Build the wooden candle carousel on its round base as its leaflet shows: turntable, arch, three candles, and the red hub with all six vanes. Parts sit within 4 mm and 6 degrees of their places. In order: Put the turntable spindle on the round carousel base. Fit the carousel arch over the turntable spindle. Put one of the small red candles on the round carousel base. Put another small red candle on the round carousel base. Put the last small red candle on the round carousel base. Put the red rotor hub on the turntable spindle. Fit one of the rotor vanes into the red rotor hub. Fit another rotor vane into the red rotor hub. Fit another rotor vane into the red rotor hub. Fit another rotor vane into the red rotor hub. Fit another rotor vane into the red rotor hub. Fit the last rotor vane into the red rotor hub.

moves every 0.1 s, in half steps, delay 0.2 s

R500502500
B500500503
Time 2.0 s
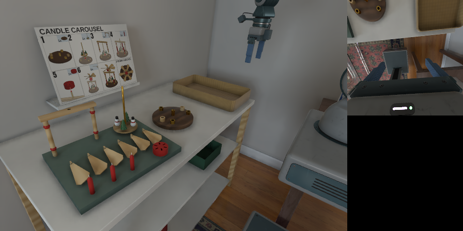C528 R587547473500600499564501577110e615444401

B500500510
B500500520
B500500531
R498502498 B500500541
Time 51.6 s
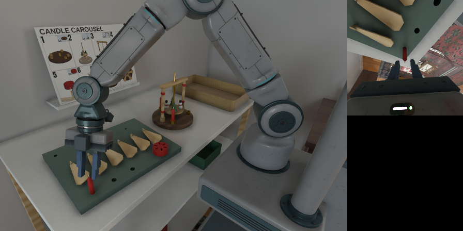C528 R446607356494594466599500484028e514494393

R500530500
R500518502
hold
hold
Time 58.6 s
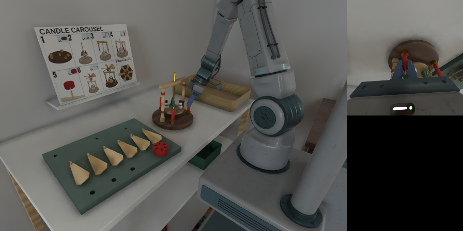C528 R524607482466594504484499401022e552483427

hold
hold
hold
hold
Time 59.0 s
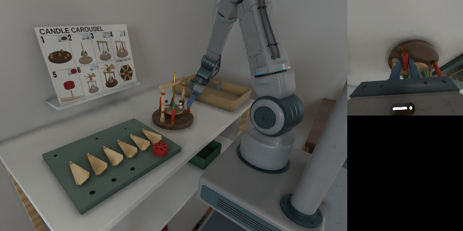C528 R524607482466594504484499401022e552483427

R500482500
R502458500
R505444494
R506442482500494498510
R508442453500476496500
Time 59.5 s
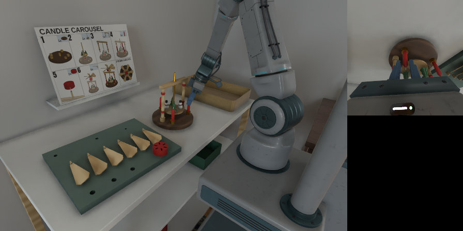C528 R524601482465594505484499401022e554480421

R509444422501458494510
R504456406501438490500
R496472401501422488509
R490484405503414488500
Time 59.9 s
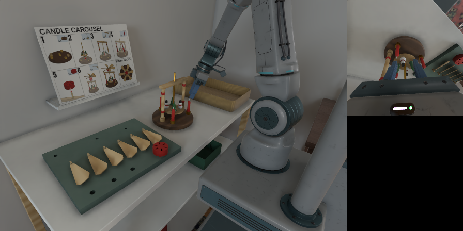C528 R525588470468595498506500400043e562474407

R486492406505412488510
R480498408507412491500
R476504412509414491509
R471508415509414493500
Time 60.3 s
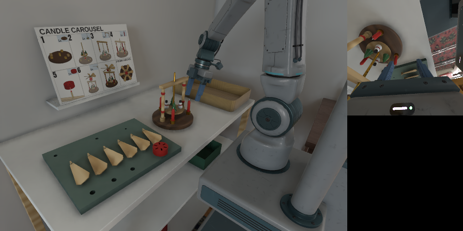C528 R523585450482597485564500423062e566471398

R469514419510414495509
R465520423510416497500
R460524424510416499500
R454528428510416499500
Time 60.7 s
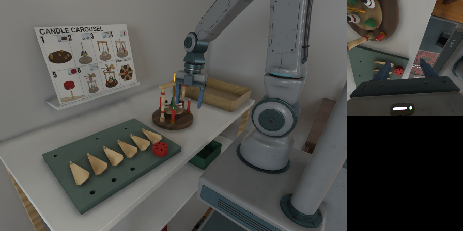C528 R516587432497599486597500477080e566471394

R452534432512414501500
R447542437512414505500
R443550441509418507500
R438564448505434506500
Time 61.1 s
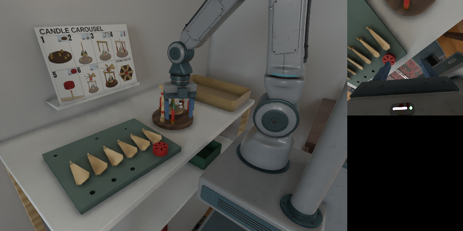C528 R506593416503600495592499540080e559472393

R441574459503452506500
R462568475502472504500
R483554490
R496530500
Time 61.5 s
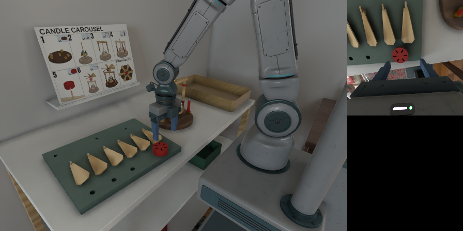C528 R494606406500600500565500576080e543477396

R500512500
hold
R500502500500500500500
R500504502500500500497
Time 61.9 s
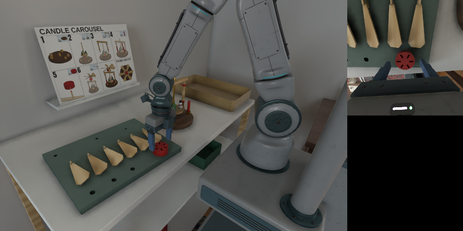C528 R493612406500600500564500577080e539479397

R500516502
R500530500500500498496
R498534500
R498532500498500498500
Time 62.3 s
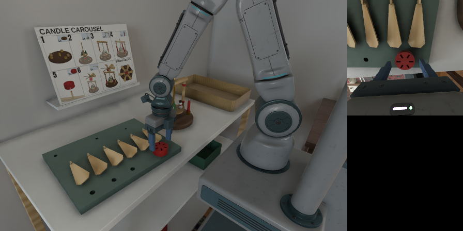C528 R493614406500600500564500577074e536480398

R500520502
hold
hold
R500502498500500500460
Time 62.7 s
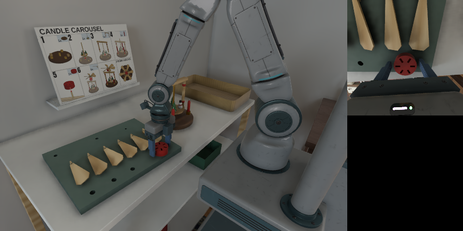C528 R493619406501600499563500577074e532482399

R500502500500500500460
R500502500500500500460
R500502500500500500490
R500502500500500500490
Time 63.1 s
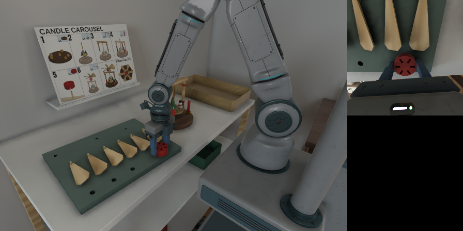C528 R493619406501600499563500577057e532482399

R500502500500500500490
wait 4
R506478503
R511452509
R526424524502500500500
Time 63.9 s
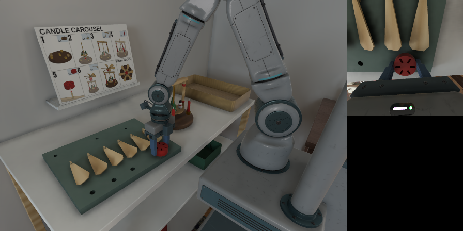C528 R493617406501600499563500577057e534481399

R540410544502498500500
R547402562500496500500
R548404576500496498500
R541408588500496498500
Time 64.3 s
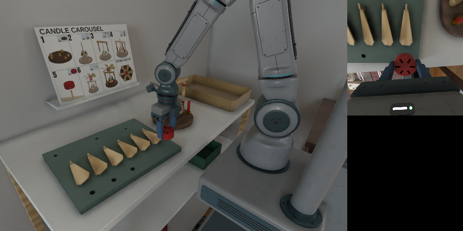C528 R501598414500600500562500578057e554473395

R536412595500496498500
R529416603502494500500
R525422607
R516426612500496498500
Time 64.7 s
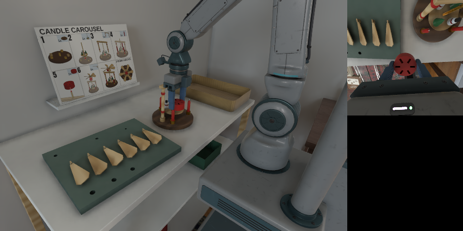C528 R508578434500600500559500580057e567470392

R508432615500496498500
R498438620500496500500
R490446620502496500500
R479466607
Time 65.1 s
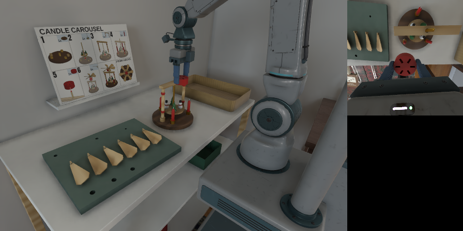C528 R510563459500600499557501582057e565471398

R470486588502498500500
R475508554
R486524525
R495520506
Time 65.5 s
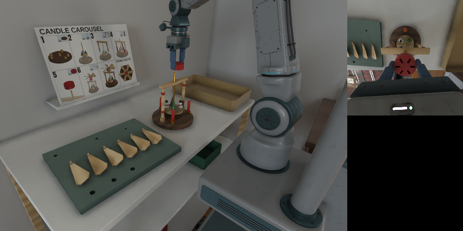C528 R506559477501600500555500583057e556475409

R498508500
hold
hold
R498504498498500500500
R496508496
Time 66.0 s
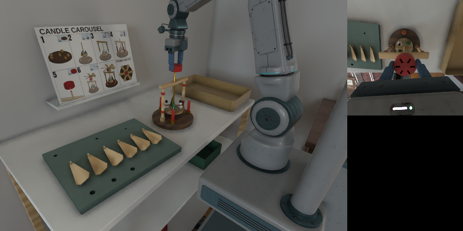C528 R505561478500600500555500583057e555476410

R496510496498500500500
R498512498
R500512500
R500514500
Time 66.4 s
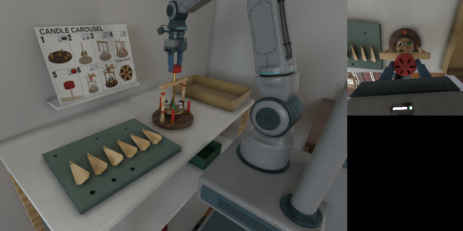C528 R504562477500600499555501583057e554476411

R500514500
R500512500
R500512500
R500512500
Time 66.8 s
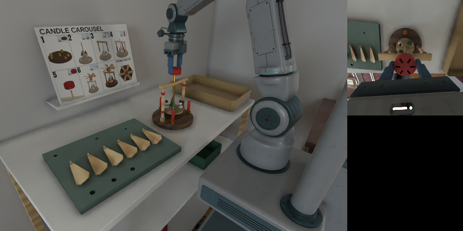C528 R504565477500600499555501583057e554476411

R500512500
R500512500
R500510498
hold
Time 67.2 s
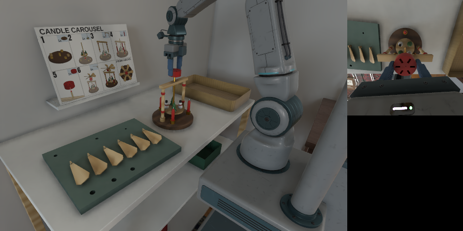C528 R504567477500600499556501583057e553477412

hold
hold
R502504500500500500515
hold
hold
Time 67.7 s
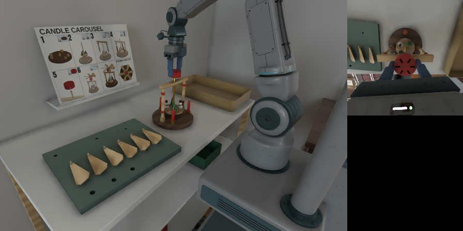C528 R504567477500600499555501583059e553477412

hold
hold
hold
hold
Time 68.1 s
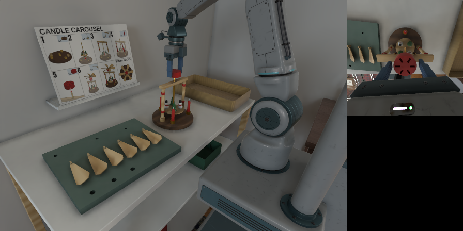C528 R505568477500600499556501583072e553477412

hold
R500484500
R496466500500500500497
R476456498
R453458492498502498500
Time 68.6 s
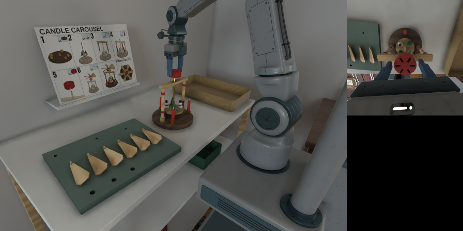C528 R504564477500600499556501583072e554476411

R424476473495504492488
R408494450491506489475
R406518428489508487500
R419536413489510485486
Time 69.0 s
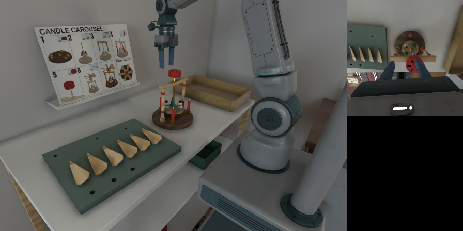C528 R490558472505600495558501582044e547479412

R436554404489510483500
R452568402487510483490
R472584407485510485500
R485598416485510487500
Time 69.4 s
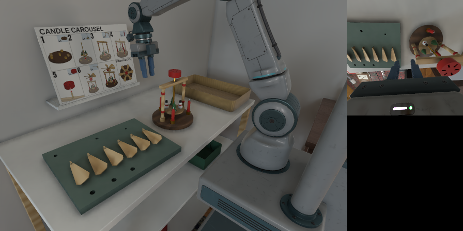C528 R475568452517598487564500577020e535484412

R498612434487510487500
R504618450487508487500
R507618470489506489500
R505612484493504493500
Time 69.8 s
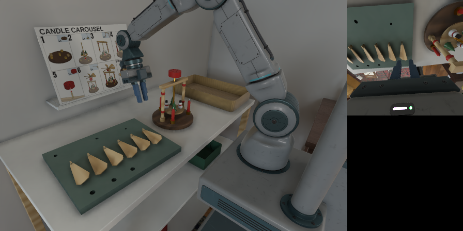C528 R474591437526594476569500573020e525491414

R503590492496502496500
R500560498
R500530500
hold
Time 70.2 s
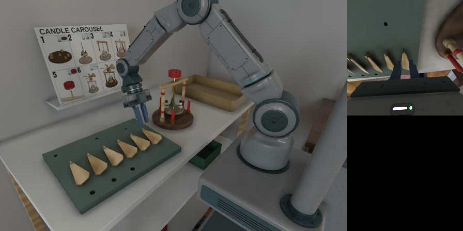C528 R474610434529591472570500571020e516500418

hold
hold
R500510500500500500497
R500518500500500500494
R498522500
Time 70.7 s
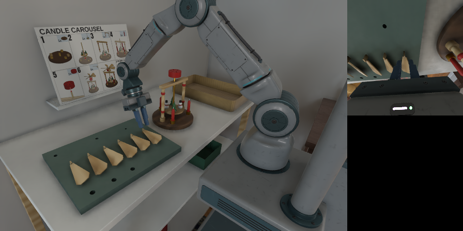C528 R475611434529592472570500571018e516500418

R498520500
R498514500
R500506500
hold
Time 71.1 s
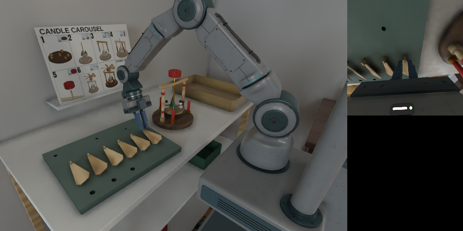C528 R474615434529591472570500571014e514502419

R500502500498500500486
R500502500
hold
hold
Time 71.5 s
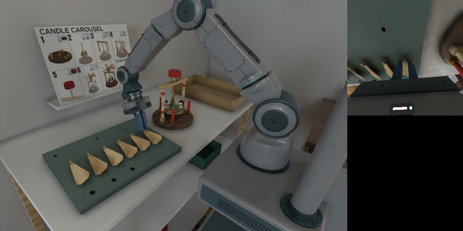C528 R474615434529591471570500571003e514503420

hold
hold
R500478500
R500452500502502502500
R502418502504504502500
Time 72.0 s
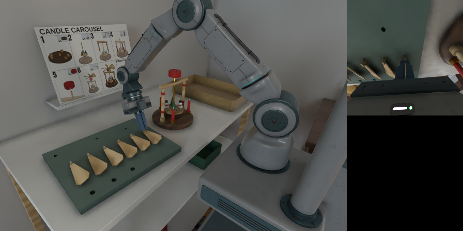C528 R474614434529591471570500571003e515502419

R505396506506506505500
R509380515509512509500
R518376526511518511500
R531380541511520509500
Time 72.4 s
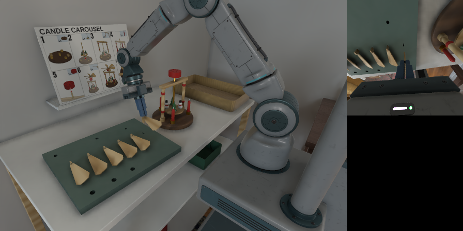C528 R475592436523594474574500567003e526490413

R542388554511522507500
R552400567506522503500
R562408576498522498500
R567418580490522495500
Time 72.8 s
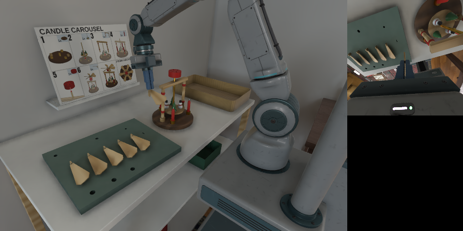C528 R483567447514597478584500555003e541480409

R573424583487522493500
R575430585483520490500
R573440585483516490500
R564460574487512493500
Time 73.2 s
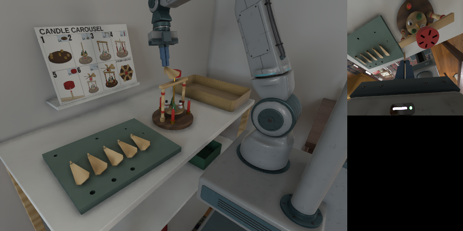C528 R498550464514594468591501541003e545481416

R551482559492506495500
R529510535496502498500
R513528515
R502524504
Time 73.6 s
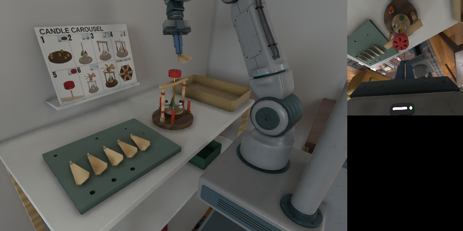C528 R509544477515591460594500535003e545484424

hold
R500504500
hold
hold
hold
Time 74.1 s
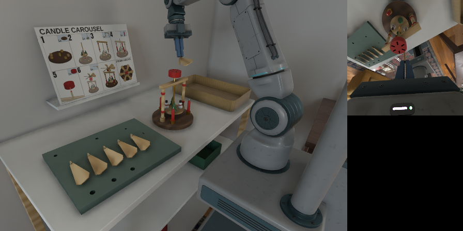C528 R509547478515591461594500535003e545485425

hold
R495502490502500500500
R490504477504498500500
R486510473504498502500
R488518477
R493524485502500500500
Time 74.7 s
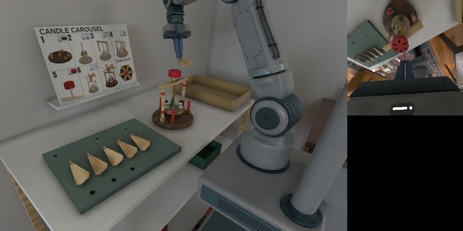C528 R508548474515592463593500536003e546483422

R497524490
R499516494
R498508500
hold
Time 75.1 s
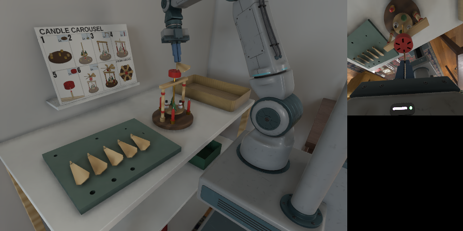C528 R507552471515592463593500536003e546482420

hold
hold
R502506500
R500510500500500502500
R500514500
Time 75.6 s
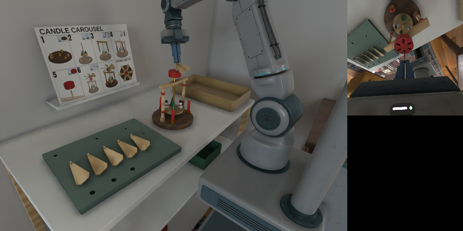C528 R507552471515592463593500536003e546482420

R500514500
R500512502
R500512502
R500512500
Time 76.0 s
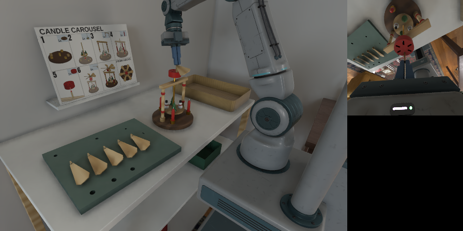C528 R506555472514592463593500536003e545483421

R500512500
R500512500
R500512500
R500508500
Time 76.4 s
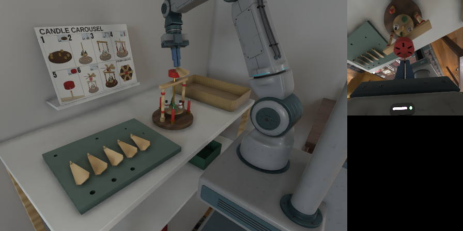C528 R506557472514592463593500536003e545483421

hold
R500504500
hold
R500504500500500500510
R500504500500500500506
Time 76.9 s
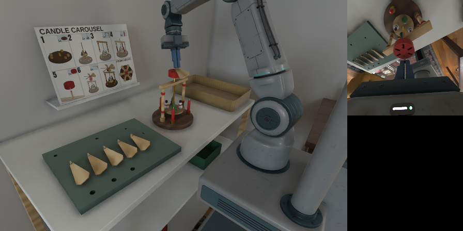C528 R506558472514592463593500536003e545483421

hold
hold
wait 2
R500482498
R496462496
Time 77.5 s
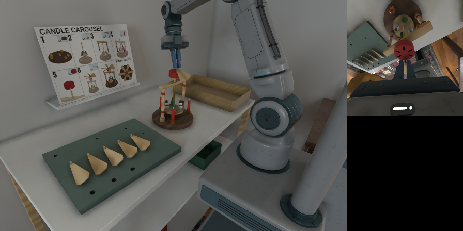C528 R506558472514592463593500536008e545483421

R484458479
R463472459500496500504
R441498435500490498500
R425524417500486500503
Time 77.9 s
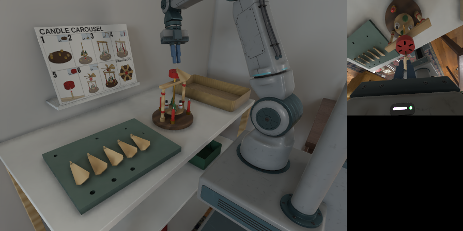C528 R504551469514592463593501536008e546481418

R421550411498482500500
R423566413498480500503
R427578419500480500500
R432586422500480500500
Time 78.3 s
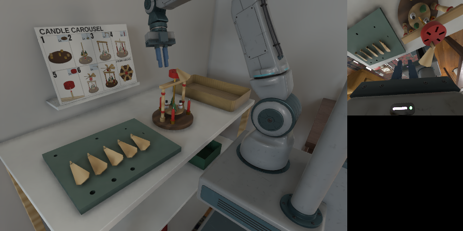C528 R489557451519592465588500547018e539482413

R436594428500478500500
R439600435500478500500e441532489
R447608441500480502500e439538491
R454614448500482502503
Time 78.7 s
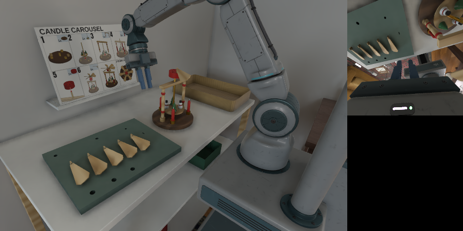C528 R474576435525592468580499560018e527488411

R463616461498484502500
R472612472500488502500
R485590483
R495562494500498500500
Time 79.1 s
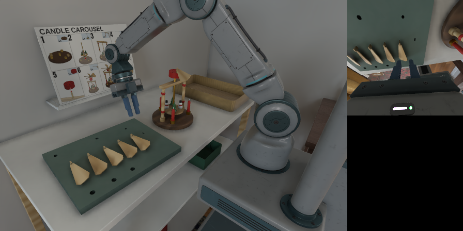C528 R465600425528591471571500570021e514499412

R498532500
R500512500
hold
hold
